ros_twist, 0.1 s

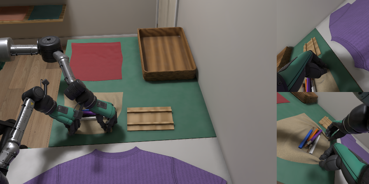R 500 -88 15, 0 1 -100, 100 -1 0, 0, tips 13 39 125, 21 49 125, 4 49 125, -12 47 122, -28 49 109. L 644 -98 15, -1 -1 -100, -100 1 1, 0, tips 15 -40 125, 22 -51 126, 3 -50 125, -12 -47 122, -28 -49 109. Base. Camera 734 -894 937, 3 74 -68, 100 -5 0

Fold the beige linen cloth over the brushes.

right_twist: {linear: {x: 0.001, y: 0.001, z: 0.040}, angular: {x: 0.00, y: 0.00, z: 0.00}}
right_gripper: {position: 0.000}
right_thumb: {thumb_x: 0.000, thumb_y: 0.000, thumb_z: 0.000}
right_index: {index_x: 0.000, index_y: 0.000, index_z: 0.000}
right_middle: {middle_x: 0.000, middle_y: 0.000, middle_z: 0.000}
right_ring: {ring_x: 0.000, ring_y: 0.000, ring_z: 0.000}
right_little: {little_x: 0.000, little_y: 0.000, little_z: 0.000}
left_twist: {linear: {x: 0.000, y: 0.000, z: 0.040}, angular: {x: 0.00, y: 0.00, z: 0.00}}
left_gripper: {position: 0.000}
left_thumb: {thumb_x: 0.000, thumb_y: 0.000, thumb_z: 0.000}
left_index: {index_x: 0.000, index_y: 0.000, index_z: 0.000}
left_middle: {middle_x: 0.000, middle_y: 0.000, middle_z: 0.000}
left_ring: {ring_x: 0.000, ring_y: 0.000, ring_z: 0.000}
left_little: {little_x: 0.000, little_y: 0.000, little_z: 0.000}
cmd_vel: {linear: {x: 0.000, y: 0.000}, angular: {z: 0.00}}
